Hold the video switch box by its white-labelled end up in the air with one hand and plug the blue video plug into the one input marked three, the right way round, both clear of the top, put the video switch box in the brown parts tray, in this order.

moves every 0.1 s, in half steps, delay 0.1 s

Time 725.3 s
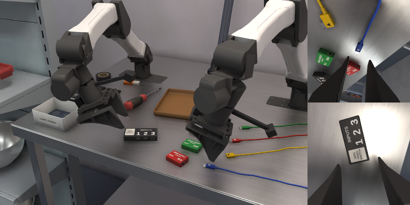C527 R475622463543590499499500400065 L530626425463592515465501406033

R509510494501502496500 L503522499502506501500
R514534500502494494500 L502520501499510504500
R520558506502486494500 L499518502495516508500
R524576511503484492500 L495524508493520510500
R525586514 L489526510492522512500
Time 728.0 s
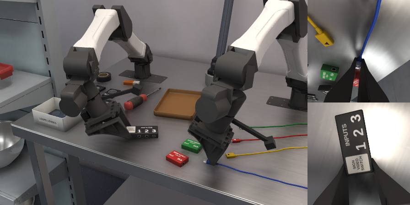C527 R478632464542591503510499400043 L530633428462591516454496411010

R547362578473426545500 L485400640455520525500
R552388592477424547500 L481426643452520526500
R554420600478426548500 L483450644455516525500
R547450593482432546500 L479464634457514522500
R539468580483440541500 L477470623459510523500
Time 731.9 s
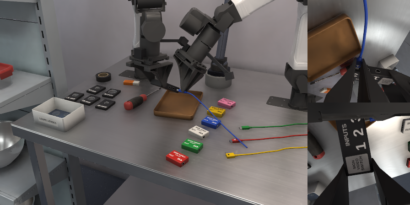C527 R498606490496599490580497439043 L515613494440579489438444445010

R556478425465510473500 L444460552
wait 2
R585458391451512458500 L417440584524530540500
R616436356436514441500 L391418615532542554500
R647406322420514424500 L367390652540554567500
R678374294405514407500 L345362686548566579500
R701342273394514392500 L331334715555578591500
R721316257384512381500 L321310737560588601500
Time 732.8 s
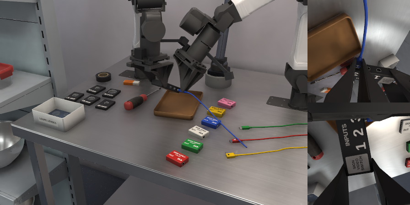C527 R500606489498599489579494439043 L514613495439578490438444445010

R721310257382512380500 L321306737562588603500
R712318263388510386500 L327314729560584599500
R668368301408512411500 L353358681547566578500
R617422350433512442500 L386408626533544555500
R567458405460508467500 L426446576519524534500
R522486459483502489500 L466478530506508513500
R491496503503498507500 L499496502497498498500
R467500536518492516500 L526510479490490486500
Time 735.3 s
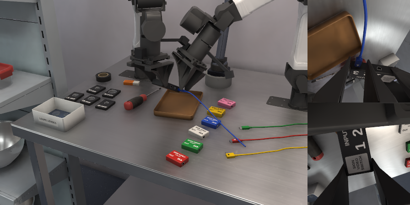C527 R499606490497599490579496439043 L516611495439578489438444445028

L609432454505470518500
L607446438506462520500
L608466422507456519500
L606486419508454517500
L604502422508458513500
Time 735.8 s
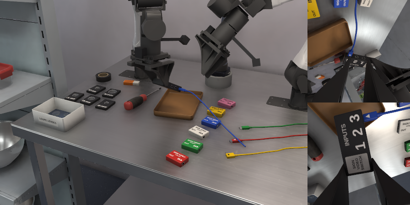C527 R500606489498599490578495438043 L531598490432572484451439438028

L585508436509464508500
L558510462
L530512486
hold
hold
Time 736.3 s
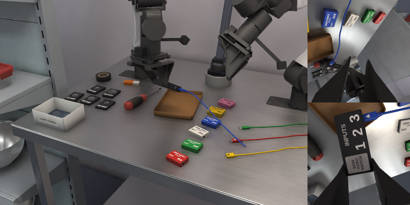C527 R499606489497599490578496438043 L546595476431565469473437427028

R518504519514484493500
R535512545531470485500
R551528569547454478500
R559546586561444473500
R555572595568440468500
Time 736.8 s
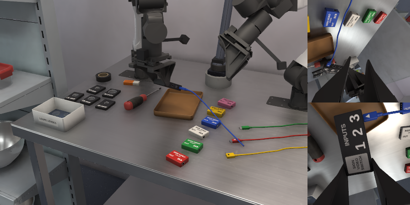C527 R501607492500600497583498444043 L546596476431565470473438427028

R544590593570440467500
R532596571561446468500
R523596553551454473500
R516588537538466479500
R512578529524478485500
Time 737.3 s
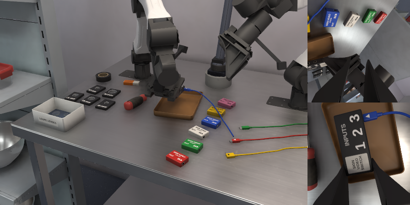C527 R508623504509594534596501472043 L546596476431565470473438427028

R509562523
R508552517508492491500
R508540510
R508532505
R506530502
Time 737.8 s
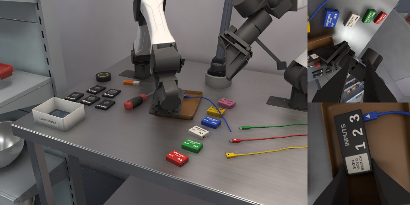C527 R509632508511589544598498480043 L546596476431565470473438427028

hold
hold
R504516501500500500513
R504498498498502499500
R502474497496502499500
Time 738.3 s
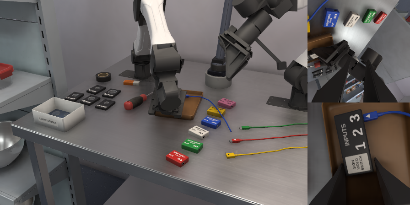C527 R509633508511589544598497481056 L546596476431565470473438427028

R500446493491502499500
R494414494483506496500
R487384491470508495500
R471368490459510493500
R453368491457512493500
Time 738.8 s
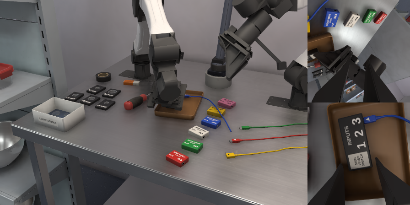C527 R508625507513592538598494480056 L546596476431566470473438427028

R435386493460510495500
R427412498469506499500
R443446503480502501500
R463470505
hold
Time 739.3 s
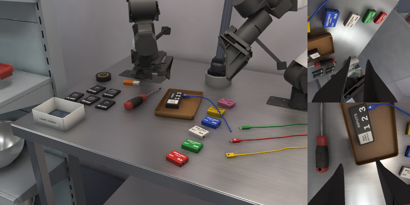C527 R498607504518597514596486475056 L546596476431566470473438427028

hold
hold
hold
hold
hold
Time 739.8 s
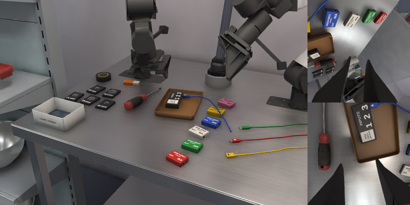C527 R498606504518597514596486476056 L546596476431566470473438427028

hold
hold
hold
hold
hold
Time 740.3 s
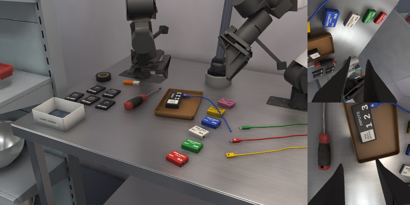C527 R497606504518597514596486476056 L546596476431566470473438427028

done
